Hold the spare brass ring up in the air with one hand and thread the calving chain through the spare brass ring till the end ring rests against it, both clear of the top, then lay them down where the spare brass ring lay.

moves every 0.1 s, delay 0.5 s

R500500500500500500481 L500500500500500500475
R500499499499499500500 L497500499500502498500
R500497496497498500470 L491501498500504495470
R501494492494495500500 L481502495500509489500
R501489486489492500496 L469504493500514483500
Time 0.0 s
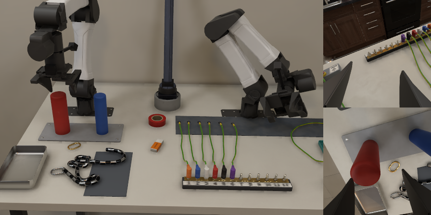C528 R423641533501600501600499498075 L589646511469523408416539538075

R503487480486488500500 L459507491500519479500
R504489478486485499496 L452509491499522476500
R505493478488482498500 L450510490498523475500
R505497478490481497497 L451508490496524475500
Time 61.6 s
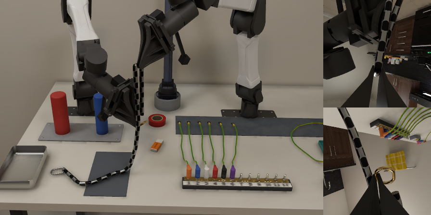C528 R486644482577544454552500586004 L487601487423551460547502412010

hold
hold
hold
hold
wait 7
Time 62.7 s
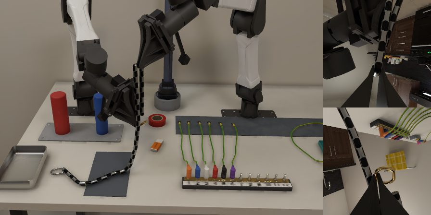C528 R486644482577544454552500586004 L487601487423551460547502412010

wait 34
L500487501
L501488500
L501490499
L500492498497500503500
L500494496
L501495495
L501494495
L501494495496501504500
hold
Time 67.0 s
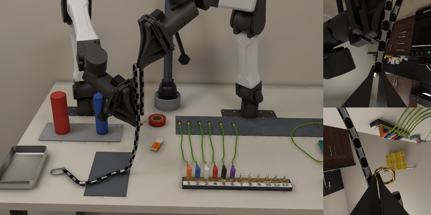C528 R486644482577544454552500586004 L487601486423551460547502412010

L501490497
hold
L500488499
hold
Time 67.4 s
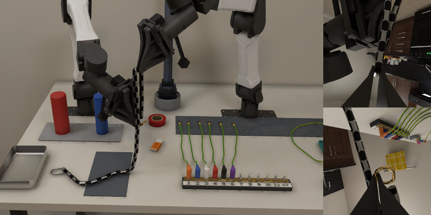C528 R486644482577544454552500586004 L487603485424551460548502412010

hold
hold
hold
hold
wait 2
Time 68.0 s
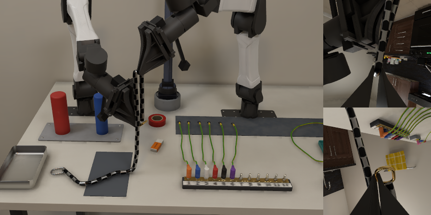C528 R486644482577544454552500586004 L487604484424550460547502412010

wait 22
L500488500
L500490500
L500492500
L499494500
L499496500
L500497499
L501499499
L501502499
L501507498
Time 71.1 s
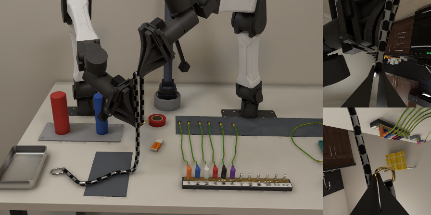C528 R486644482577544454552500586004 L487606484424550460547502412010

L502512496
L504516493
L504518492
L504518492
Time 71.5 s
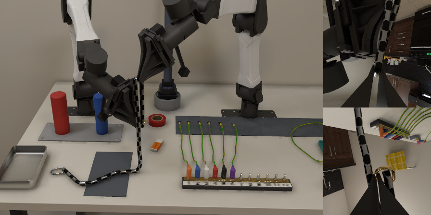C528 R486644482577544454552500586004 L487610484423550460547502412010

L503518493
L503515493
L503508494
L502502495497501502500
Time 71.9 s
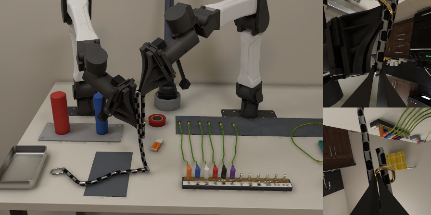C528 R486644482577544454552500586004 L488619482423550460547502412010

hold
hold
hold
hold
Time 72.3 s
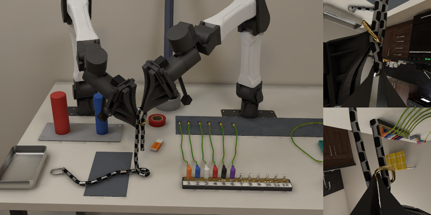C528 R486644482577544454552500586004 L490630480423550460547502412010

hold
hold
hold
hold
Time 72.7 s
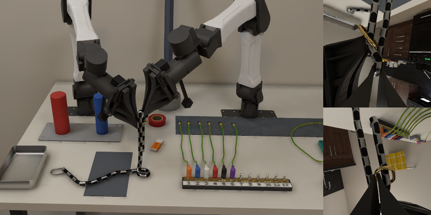C528 R486644482577544454552500586004 L490631480423550460547501412010

hold
hold
hold
hold
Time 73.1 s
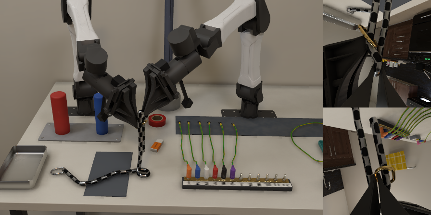C528 R486644482577544454552500586004 L490631480423550460547502412010

hold
hold
hold
hold
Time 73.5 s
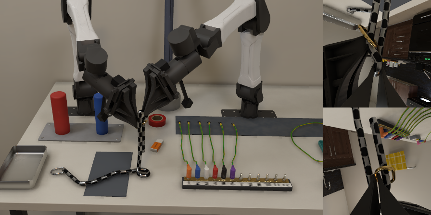C528 R486644482577544454552500586004 L490631480423550460547502412010

hold
hold
hold
hold
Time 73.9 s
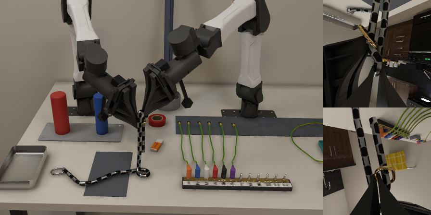C528 R486644482577544454552500586004 L490631480423550460547502412010

hold
L500495497497501502514
hold
hold
hold
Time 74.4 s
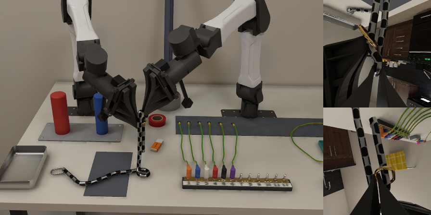C528 R486644482577544454552500586004 L490631480423550460547502412010

L501497500499501501504
R501501499 L506497502
R502501499 L512498505499501501504
R505500501 L522497511
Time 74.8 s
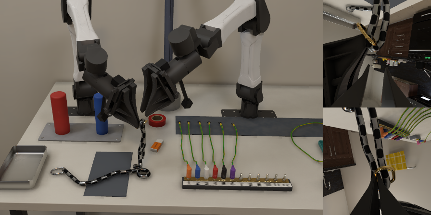C528 R486644482577544454552500586004 L490631479423549459547501412024

R509499503 L529496516498501502500
R512497506500499500500 L532497520497501504500
R513493507500499501500 L530502522496502505500
R516486509500498502500 L524511522495503508500
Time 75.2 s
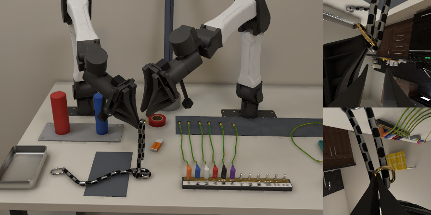C528 R486644482577544453552500586004 L491631479423549459547501412032

R519477509499497502500 L517520521493503510500
R522469508499496502500 L513526521493503511500
R521467508499496502500 L510527520493503512500
R521470508499496502500 L509525519493503513500
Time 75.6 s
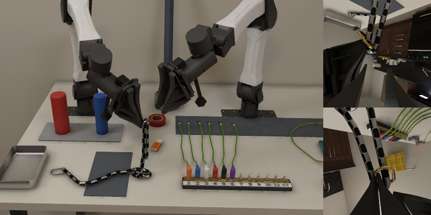C528 R489644484577545455551500586004 L502632485422547459547501412032

R519477508500497502500 L508521518494503512500
R514484505501498502500 L506514514496502509500
R510488503 L504508510497502506500
R506491500500499500500
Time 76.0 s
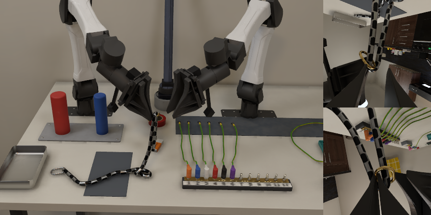C528 R494641488576550459547499588004 L508639492416536459544500410032

hold
hold
hold
hold
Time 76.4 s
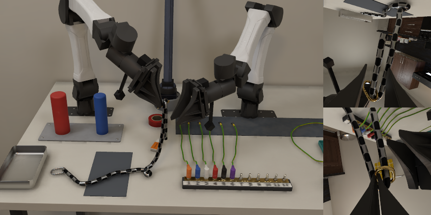C528 R501633492576554464543500590004 L511648499411519459541499409032

hold
hold
hold
hold
